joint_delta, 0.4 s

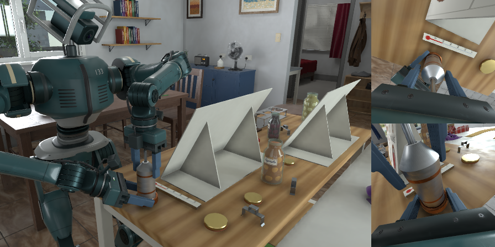R joints 77 39 -102 95 -52 12 -55, 523 1 16, 31 84 -44, 94 -35 0, 62. L joints 106 7 -109 69 -69 81 -16, 523 4 98, 0 0 -100, 96 27 0, 61. Torso joints 345. Base. Camera 1125 -355 457, -73 61 -31, 64 77 1

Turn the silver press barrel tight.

R503499497500499500502491 L526488457498542476999500 B500500500
